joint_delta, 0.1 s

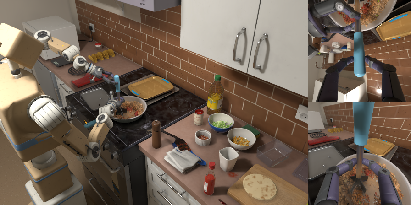R joints 20 3 -33 92 -13 -28 107, 534 21 1044, 75 61 -25, 63 -77 0, 8, tips 0 -13 145, 0 12 146. L joints 108 24 -111 105 -30 -25 37, 537 30 1166, 65 -51 -56, 62 79 0, 22, tips 0 19 145, 0 -20 146. Torso joints 611. Base. Camera -212 -1189 1946, 54 63 -56, 75 -66 -3

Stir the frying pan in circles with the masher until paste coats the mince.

R449550520587474488525492t500529483i500458469 L515447506527461459575485t500469483i500544474 T499 B500500500
